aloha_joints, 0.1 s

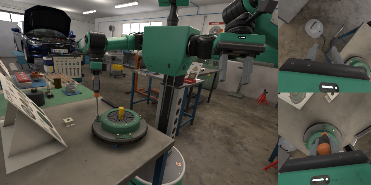R joints 79 25 -78 96 -100 98 104, 584 -62 240, 0 0 -100, -57 -82 0, 29. L joints 64 81 -45 126 71 -97 -116, 502 456 384, 43 21 -88, 42 -91 0, 45. Torso joints 731. Base. Camera 948 489 445, -74 -59 -33, -64 76 9
[1.120, 1.416, -0.780, 2.198, 1.247, -1.688, -2.030, 0.41, 1.371, 0.434, -1.361, 1.683, -1.743, 1.715, 1.824, 0.26, 0.731, 0.000, 0.000, 0.000]

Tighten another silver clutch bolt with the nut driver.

[1.120, 1.416, -0.781, 2.198, 1.247, -1.688, -2.030, 0.41, 1.351, 0.433, -1.337, 1.690, -1.765, 1.736, 2.281, 0.00, 0.731, 0.000, 0.000, 0.000]
